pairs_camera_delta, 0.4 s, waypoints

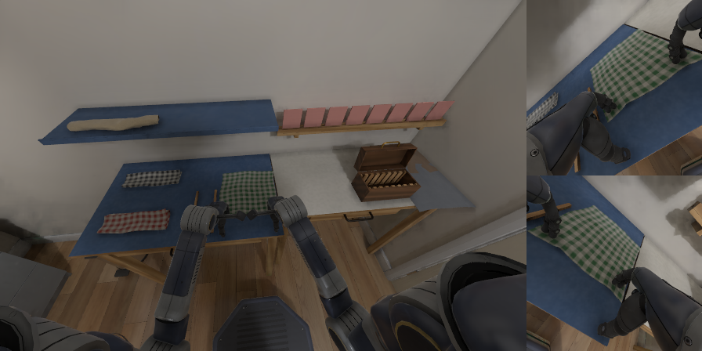R 41 165 685, 0 72 69, -14 -69 71, 80, tips 15 -1 125, 24 94 126, 6 95 125, -10 40 66, -21 39 60. L -149 180 672, 3 71 70, 7 70 -71, 80, tips 15 0 124, 24 -94 125, 6 -95 125, -10 -40 66, -21 -39 59. Base. Head -6 49. Camera 1443, 0 -66 -75

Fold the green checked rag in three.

R: position x=+2 y=+16 z=-10 rotation rx=-0.8 ry=+0.1 rz=+0.0 grip=-1 thumb thumb_x=+0 thumb_y=+0 thumb_z=+0 index index_x=+0 index_y=+0 index_z=+0 middle middle_x=+1 middle_y=-2 middle_z=+1 ring ring_x=+0 ring_y=+0 ring_z=-1 little little_x=+0 little_y=+0 little_z=+0 | L: position x=+2 y=+18 z=-11 rotation rx=-1.0 ry=+0.0 rz=-0.1 grip=-1 thumb thumb_x=+0 thumb_y=+0 thumb_z=+0 index index_x=+0 index_y=+0 index_z=-1 middle middle_x=+0 middle_y=+3 middle_z=+1 ring ring_x=+0 ring_y=+0 ring_z=-1 little little_x=+0 little_y=+0 little_z=+0 | base forward=+0 left=+0 turn_left=+0.0 | head pan=-0.1 tilt=+0.0
